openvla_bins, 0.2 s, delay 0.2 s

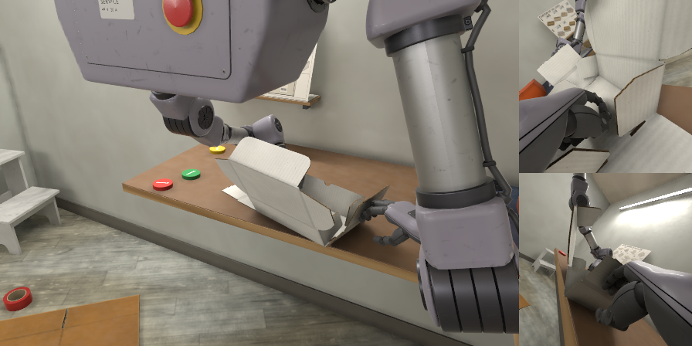R 263 137 813, -35 46 82, -40 -86 32, 37, tips 15 34 124, 24 86 125, 5 85 125, -14 87 122, -37 87 109. L 72 88 1048, -1 92 40, -56 -34 76, 0, tips 33 -78 95, 26 -110 121, 5 -40 64, -11 -38 59, -27 -36 54. Base. Camera 1350, 2 -91 -42

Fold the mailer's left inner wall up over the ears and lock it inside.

119 114 143 113 119 109 104 128 128 128 128 128 128 128 130 128 128 128 128 128 128 128 128 128 128 128 128 128 0 128 128 128 128 128 128 128 128 128 128 128 128 128 128 128 128 128 128
